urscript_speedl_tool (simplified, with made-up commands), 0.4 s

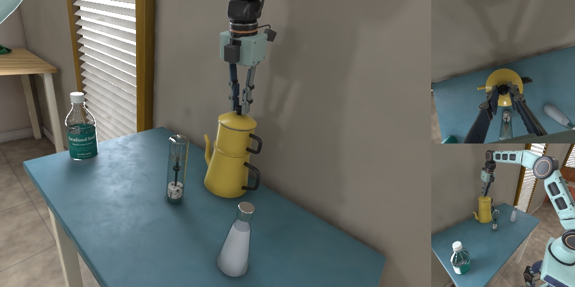R 95 198 637, 16 97 18, 74 0 -67, 24. Base. Camera 468, 6 45 89, 99 -14 0

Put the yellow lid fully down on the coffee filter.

speedl(in_tool([0.000, 0.000, 0.000, 0.00, 0.00, 0.00]), a=5)
rq_move(174)
set_base([0.000, 0.000, 0.000])
